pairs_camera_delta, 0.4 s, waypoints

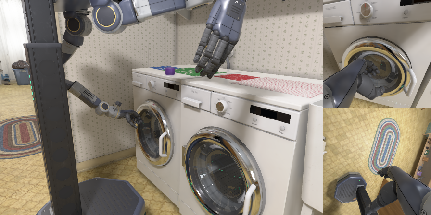R 114 -126 551, -40 52 76, -11 79 -60, 96, tips 15 -12 123, 21 106 124, 4 106 125, -13 107 122, -28 104 102. L -146 101 1389, 64 76 12, -44 49 -75, 41, tips 15 -19 124, 21 -75 125, 4 -75 125, -12 -75 122, -27 -77 109. Camera 1041, -1 -96 -28

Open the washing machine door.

R: position x=-2 y=+0 z=+0 | L: position x=+30 y=+51 z=-32 rotation rx=-8.9 ry=-4.9 rz=-4.2 grip=-1 thumb thumb_x=+0 thumb_y=+0 thumb_z=+0 index index_x=+0 index_y=+0 index_z=+0 ring ring_x=+0 ring_y=+1 ring_z=+0 little little_x=+0 little_y=+0 little_z=+0
